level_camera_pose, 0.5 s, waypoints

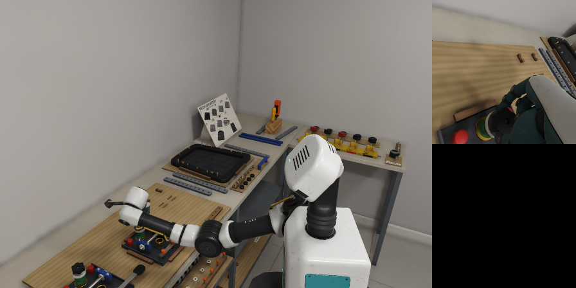R -308 880 1111, 0 100 0, -18 0 98, 16, tips 8 25 123, 20 69 125, 7 44 64, -10 41 57, -21 41 52. Base. Camera 1773, 1 42 91, 100 -2 0
R423720528500600500482500598016t500500500i500500500m500500500r500500500l500500500 B500500500

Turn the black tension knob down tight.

R423720528500600500469500595002t516535486i501465483m500500499r500501499 B500500499
